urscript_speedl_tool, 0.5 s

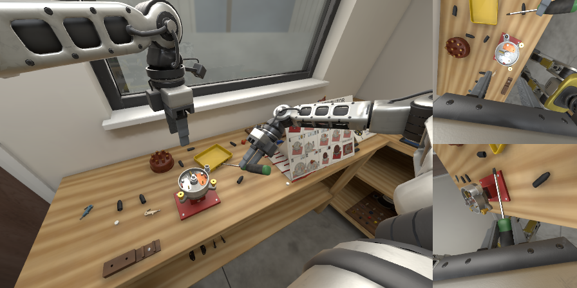R 101 367 347, -59 70 -41, 68 70 21, 26. L -94 203 300, 0 100 0, 58 0 -81, 56. Base. Head -27 38. Camera 506, 0 61 79, 100 0 0

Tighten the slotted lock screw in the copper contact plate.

speedl(in_tool([0.003, -0.052, -0.010, 0.13, -0.07, 0.71]), a=5) # right
rq_move(217) # right
speedl(in_tool([0.000, 0.000, 0.000, 0.00, 0.00, 0.00]), a=5) # left
rq_move(126) # left
set_base([0.000, 0.000, 0.000])
set_head([0.00, 0.00])
